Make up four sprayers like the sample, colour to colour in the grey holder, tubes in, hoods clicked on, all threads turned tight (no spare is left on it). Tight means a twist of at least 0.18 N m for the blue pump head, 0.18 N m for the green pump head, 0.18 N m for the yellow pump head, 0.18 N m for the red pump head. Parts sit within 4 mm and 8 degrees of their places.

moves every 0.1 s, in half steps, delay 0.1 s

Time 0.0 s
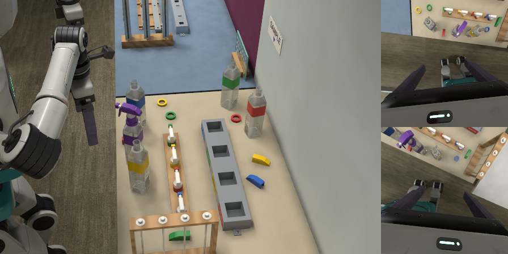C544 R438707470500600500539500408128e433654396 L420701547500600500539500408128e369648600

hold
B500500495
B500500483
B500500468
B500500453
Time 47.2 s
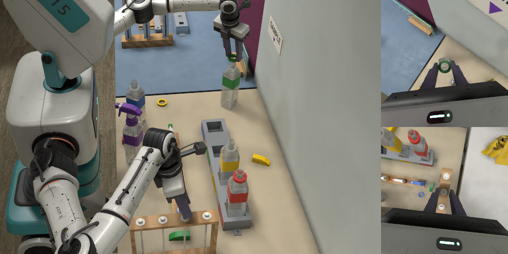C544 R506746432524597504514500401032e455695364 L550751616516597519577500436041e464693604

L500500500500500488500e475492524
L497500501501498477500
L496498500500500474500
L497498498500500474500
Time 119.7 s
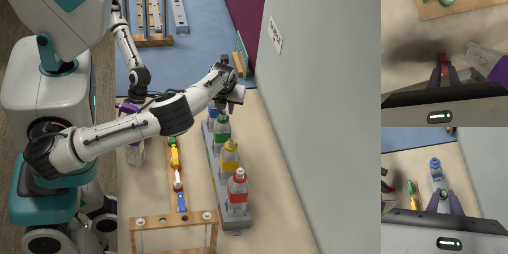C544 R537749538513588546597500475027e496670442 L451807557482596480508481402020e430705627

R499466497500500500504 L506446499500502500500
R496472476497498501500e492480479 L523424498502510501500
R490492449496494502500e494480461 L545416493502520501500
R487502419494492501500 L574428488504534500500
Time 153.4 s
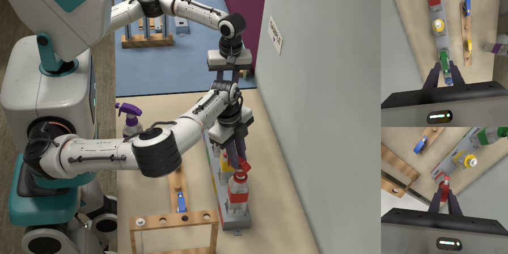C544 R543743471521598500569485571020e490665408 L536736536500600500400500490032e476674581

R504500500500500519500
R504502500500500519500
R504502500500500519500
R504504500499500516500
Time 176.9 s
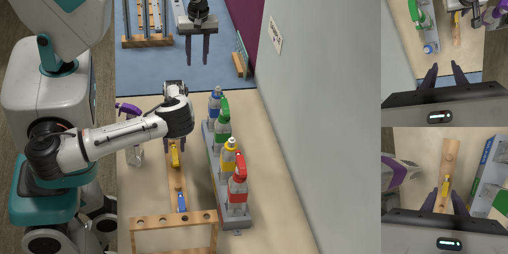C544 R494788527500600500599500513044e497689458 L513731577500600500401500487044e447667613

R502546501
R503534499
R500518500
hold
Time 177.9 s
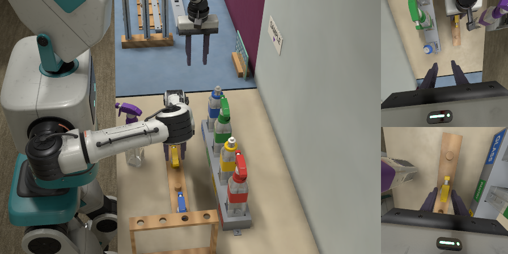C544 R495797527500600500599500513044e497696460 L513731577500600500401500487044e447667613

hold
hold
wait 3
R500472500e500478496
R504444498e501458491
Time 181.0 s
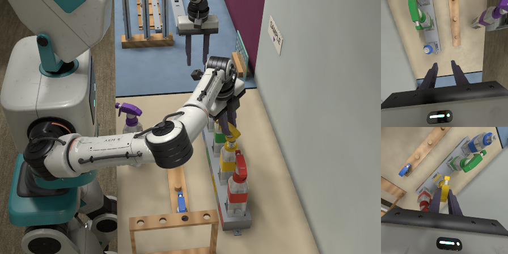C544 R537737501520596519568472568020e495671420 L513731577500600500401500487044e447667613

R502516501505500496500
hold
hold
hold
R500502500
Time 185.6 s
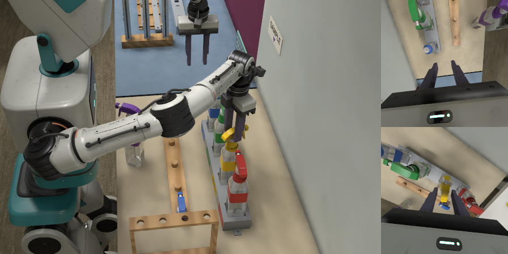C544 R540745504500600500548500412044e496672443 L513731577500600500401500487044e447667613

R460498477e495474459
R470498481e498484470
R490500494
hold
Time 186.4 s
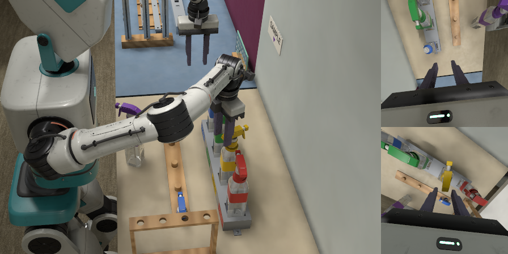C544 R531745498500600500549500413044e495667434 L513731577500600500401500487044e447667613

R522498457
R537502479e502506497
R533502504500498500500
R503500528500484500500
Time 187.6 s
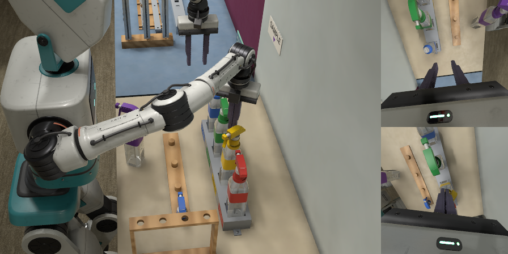C544 R543746512499600499597501475002e496677453 L513731577500600500401500487044e447667613

R529502424501434498500e514494436
R490500423501434498500
R453498435500434500500
R429498470500434500500
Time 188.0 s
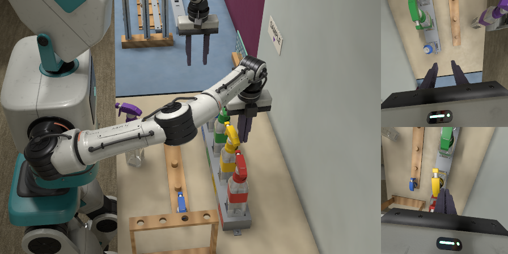C544 R546746497500600500597500526002e498677442 L513731577500600500401500487044e447667613

R419500508500434500500
R435500547499432502500e499494513
R464502572499434502500e501502558
R505502581499434502500e500516583
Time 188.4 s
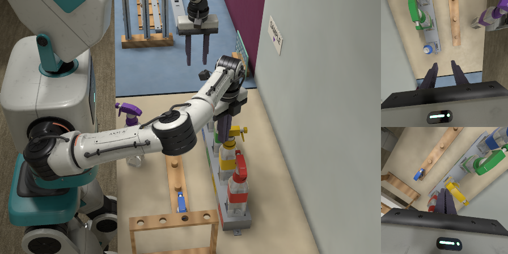C544 R532746501501600500571500571002e498675432 L513730577500600500401500487044e447667613

R542502569499434502500e496530592
R569502537502434501500e495532579
R579502502503438499500e494528558
R563502476501462498500
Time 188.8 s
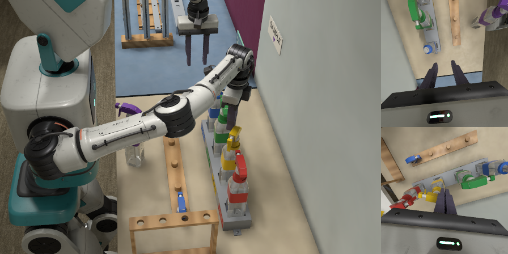C544 R542746512499600500528501596002e497680451 L513731577500600500401500487044e447667613

R539498465
R518480478
R502462494499500497540
R482460498
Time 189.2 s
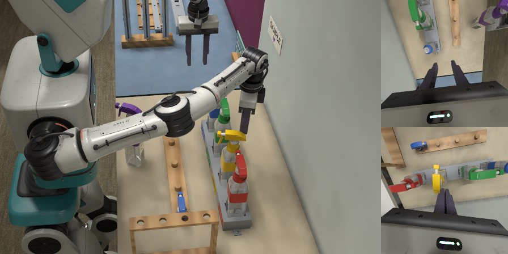C544 R549744507499600500517500599002e497682454 L513731577500600500401500487044e447667613

R470470488
R463484479
R463494479e503480447
R476498490
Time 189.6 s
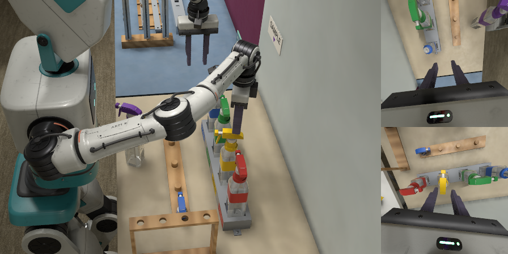C544 R542738504500600500517500599042e498677446 L513731577500600500401500487044e447667613

hold
hold
hold
R498500499
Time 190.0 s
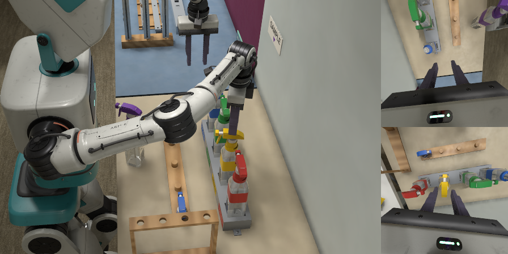C544 R540738504500600500517500599042e498675442 L513731577500600500401500487044e447667613

R498502499
R500516500500488500500
R502532501502478501500
R500538500502484501500
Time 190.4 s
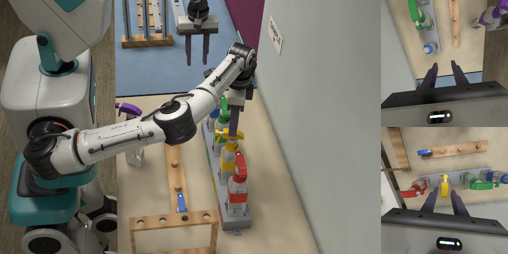C544 R540740504500600500511500599042e498676442 L513731577500600500401500487044e447667613

R501532498500494500468
R501518498
R500506500
hold
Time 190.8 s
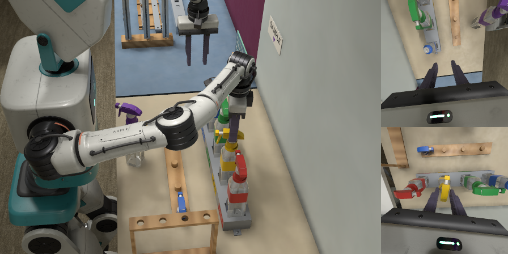C544 R540746504500600500506500600020e499680441 L513731577500600500401500487044e447667613

hold
hold
R500500500500502500500
R500502500500522500500
R500502500500546500500e497492501
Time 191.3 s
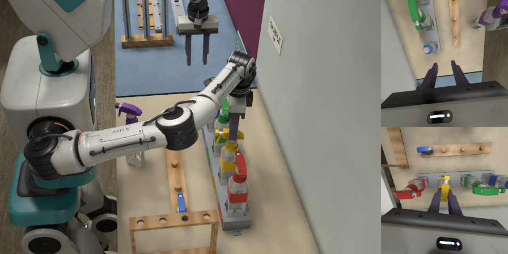C544 R540746504500600500509500600020e499680441 L513731577500600500401500487044e447667613

R500502500500568500500
R500502500500582500500
R500502500500588500500e499492502
R500502500500590500500
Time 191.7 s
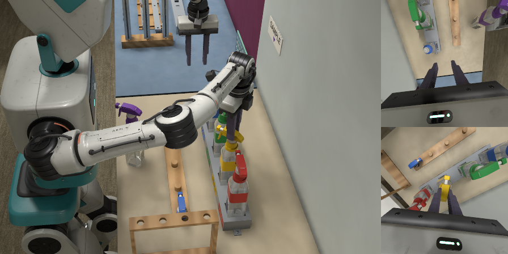C544 R540746504500600500559500580020e499678441 L513731577500600500401500487044e447667613

R500502500500592500500 L500502500
R500502500499590502500e497490505
R500502500499570502500
R500502500498548499500
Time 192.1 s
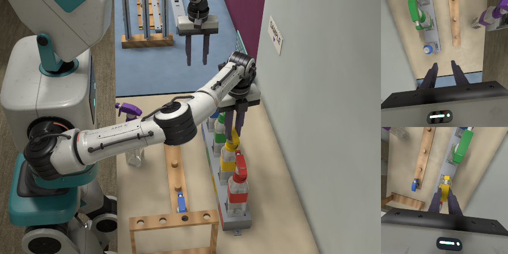C544 R540746504500600500596500527020e498676441 L513731577500600500401500487044e447667613

R500502500500528500500
hold
hold
R500502500499506502516
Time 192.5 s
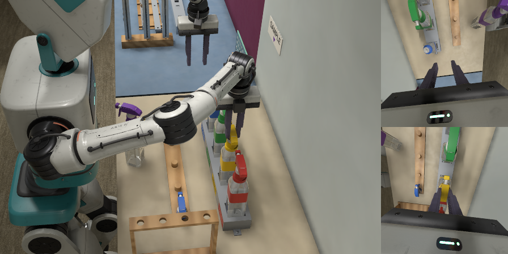C544 R540746504500600500599500512020e498676441 L513731577500600500401500487044e447667613

hold
R500502500500504500500
hold
hold
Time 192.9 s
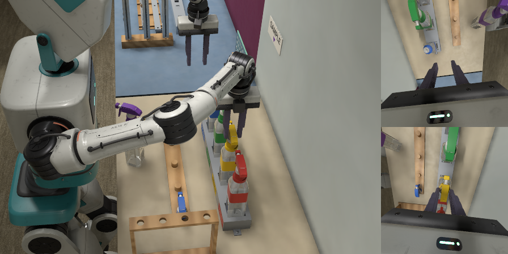C544 R540746504500600500599500511036e498676441 L513731577500600500401500487044e447667613

R500500500
R500498500 L498500499
R500476500 L486510481
R499450497 L470522462
R497444482 L453532444
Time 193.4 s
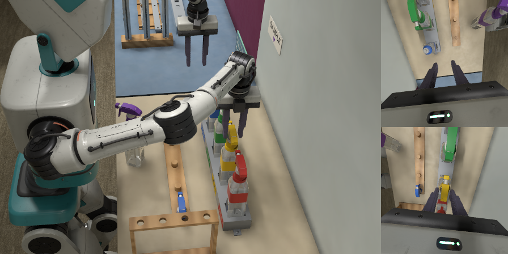C544 R540743504500600500599500510036e497674442 L510732574500600500401500487044e446667614

R495452459e492468464 L442542428
R490468425e489470427 L436548417
R486480394e488480395 L437550413
R483488378e481488384 L442550409
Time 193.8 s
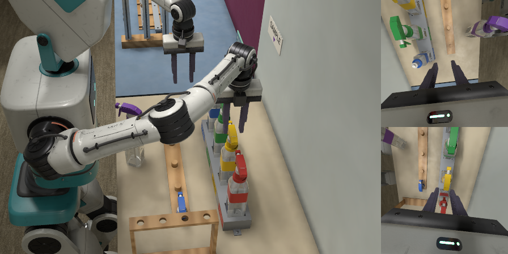C544 R539734494500600500599500510036e496669432 L499741561501600501401501487044e446668614

R482492375e473494386 L449552404
R482494375e467502392 L459554403
R482496375e460504399 L469554400
R483496378 L478556396
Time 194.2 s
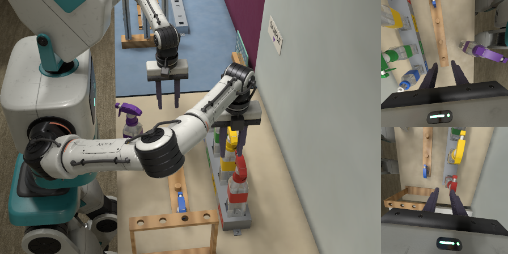C544 R535732464500600501599499510036e487667401 L487754537500600501401501487044e461666601

R484494386 L487556397e571510410
R487496409 L500554396e566516402
R490498437 L510554395e560526398
R495498466 L520554397e551536397
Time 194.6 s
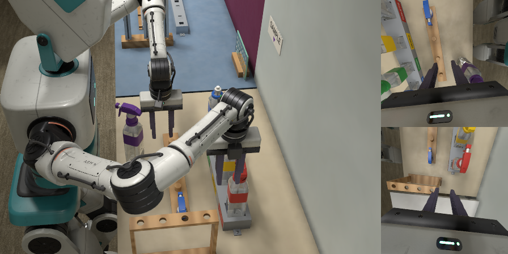C544 R532731443500600501599500510036e480670388 L485765517500600501401500487044e473668584

L531554399e541542398
L540552400e531548402
L546550401e522552405
L550546406e513550409
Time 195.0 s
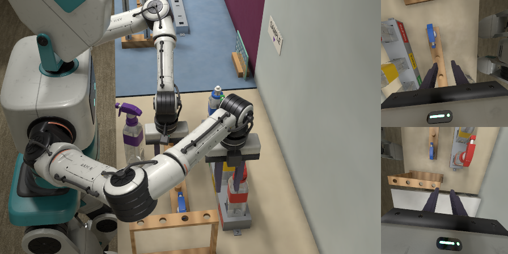C544 R531731439500600500599500510036e478670385 L490777494499600501401500487044e482678561

R500500500 L550542413
L541534431
L528524452
L518512476
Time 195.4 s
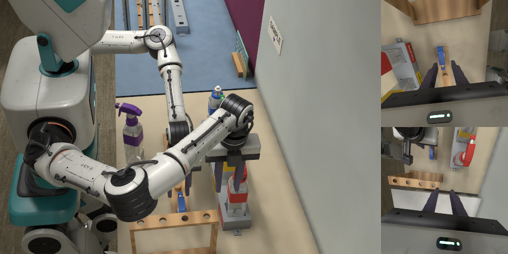C544 R531731438500600500599500510036e478670386 L499786475499600501401499487044e484689542

hold
hold
hold
hold
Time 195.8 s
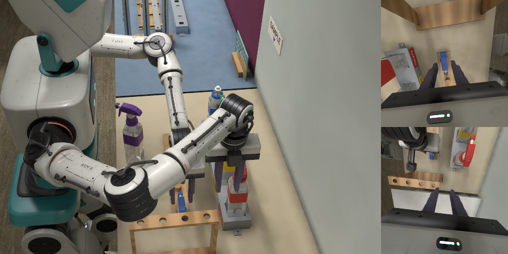C544 R531731439500600500599500510036e478670386 L501788472500600500401500487044e484692539

hold
L503522499
L503544499
L501546498
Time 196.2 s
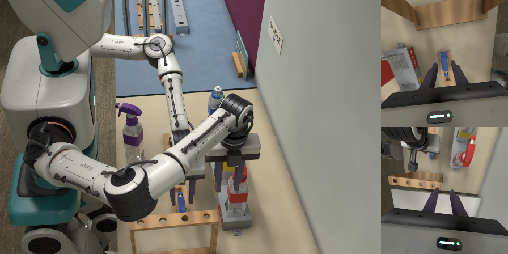C544 R531731439500600500599500510036e478670386 L502791472500600500401500487044e484693539

L500536500e499538502
L500520500
hold
hold
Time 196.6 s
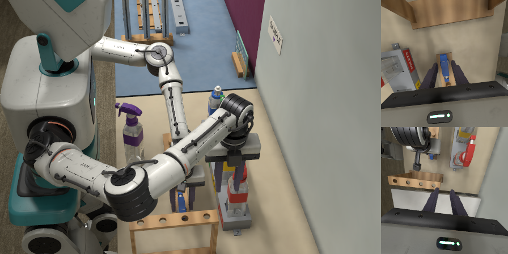C544 R531731439500600500599500510036e478670386 L502797472500600500401500487044e484700538

L500500500500500500467
hold
hold
hold
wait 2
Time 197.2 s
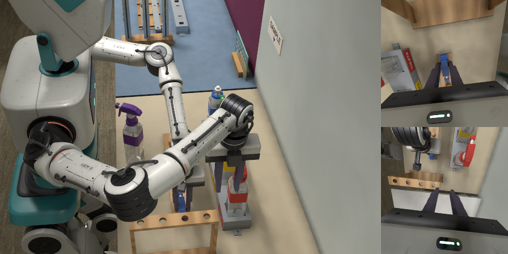C544 R531731439500600500599500510036e478670386 L502797472500600500401500487021e484700538

hold
hold
L500476500
L500454504
L500454519500496500500
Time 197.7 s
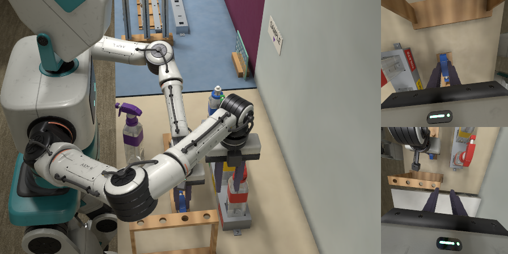C544 R531731439500600500599500510036e478670386 L502794472500600500401500487020e484699539

L499460539500492500500
L496454566499488502500e505458567
L497446591501484503500e498444589
L499440603502480501500
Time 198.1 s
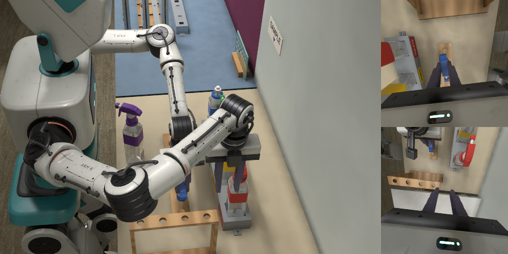C544 R531731439500600500599500510036e478670386 L502784483501600499402500480020e485691549

L501436607502480501500
L505434608502480501500
L509434605501480503500e465460596
L514434606501478503500e459462588
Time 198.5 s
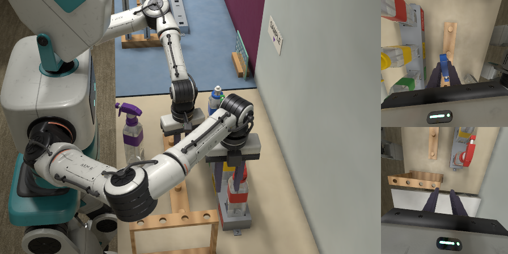C544 R531731439500600500599500510036e478670385 L502769507501600499406501465020e481679572

L521434605502478501500e454466580
L530434602502480501500e455472568
L537434599502480501500
L546434595502478501500
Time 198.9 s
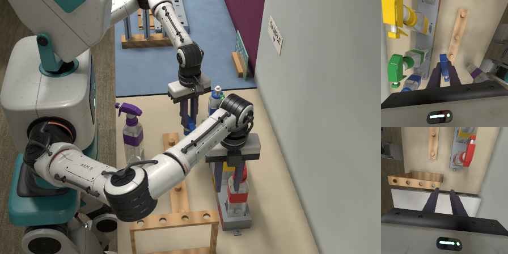C544 R531731439500600500599500510036e478671386 L508754529500600499413500450020e470672591

L553436592502478501500
L560436588502480501500
L564438586503482499500e490486505
L560448578503482499500e495486497
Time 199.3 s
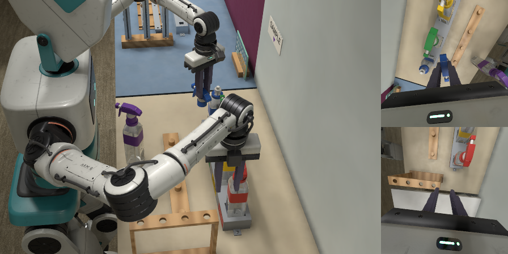C544 R531731439500600500599500510036e478670386 L520740549500600499422499437020e464670599

L551464565501484498500e502492494
L536494544501490498500
L518516523503494499500
L508518510
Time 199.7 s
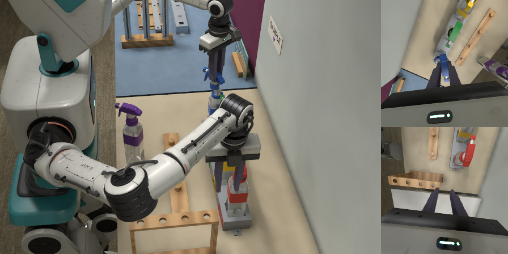C544 R531731439500600500599500510036e478670386 L529735562499600499429499430020e463668599

hold
hold
hold
L499500509500500486500
L497502517500502469500
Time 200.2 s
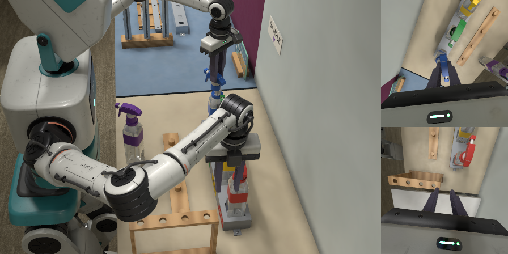C544 R531731439500600500599500510036e478670386 L530736563500600500429500429020e464669599

L493502522498502461500
L493504519497500463500
L494512513499498476500
L497518508499500487500
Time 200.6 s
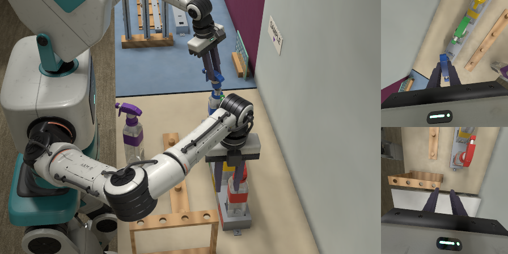C544 R531731439500600500599500510036e478670386 L529737567526596500431519430020e451671612

L500514504499500494500
L499506502
hold
hold
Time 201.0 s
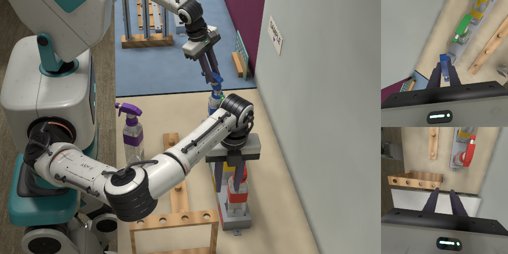C544 R531731439500600500599500510036e478670386 L528740568532595500433523429020e448673615

hold
L500502500
L500506500
L500508500
L502506501
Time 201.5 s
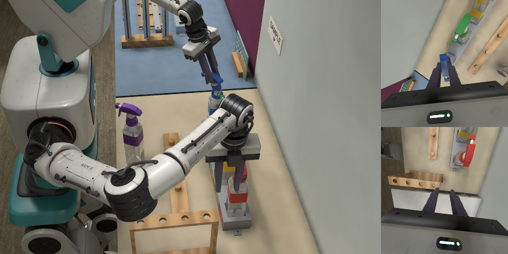C544 R531731439500600500599500510036e478670386 L528741568532595500433522429020e448673615

L504504500
L507504500
L506504499
L503504499
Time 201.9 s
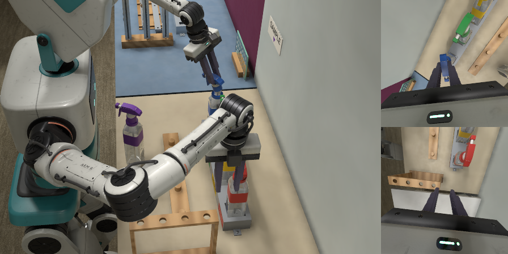C544 R531731439500600500599500510036e478670386 L529742568532595500433522429020e449673615

L503504499502500501500
L503506499501500503500
L504504500501500510500e516492486
L506502502499500516500
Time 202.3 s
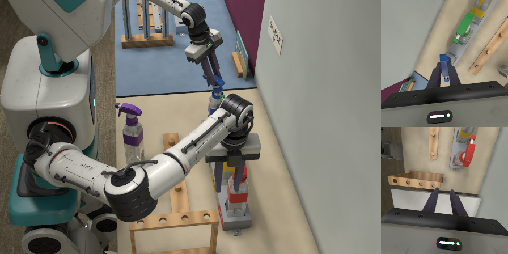C544 R531731439500600500599500510036e478670386 L530743568530595500433521429020e450674614

L507500500500500519500
L504502500500500519500
L504500500502500520500
L504502500502500520500
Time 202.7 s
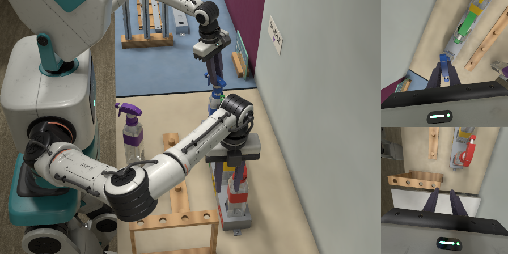C544 R531731439500600500599500510036e478670386 L531743568516599500430511429020e456673609

L507502500500500519500
L506502499500500519500
L503504499501500513500
L500506500
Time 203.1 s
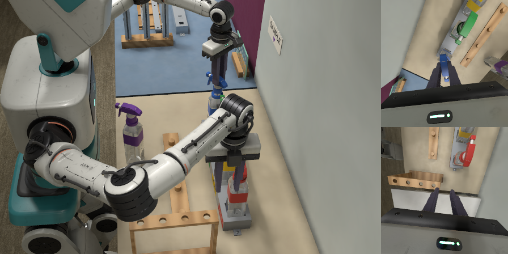C544 R531731439500600500599500510036e478670386 L532744568501600500429500429020e464674602

L500508500
L502508501
L502506501
hold
